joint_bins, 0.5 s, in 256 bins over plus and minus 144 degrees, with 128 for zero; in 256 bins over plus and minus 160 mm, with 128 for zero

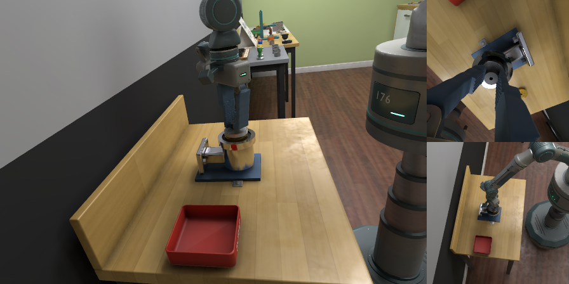R joints 2 46 94 0 40 159, 627 -17 132, 1 0 -100, 33 -94 1, 25. Torso joints 323. Base. Camera 797 567 389, -18 -88 -45, -96 26 -14

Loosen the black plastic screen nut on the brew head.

127 129 127 128 129 85 1 128 128 128 128
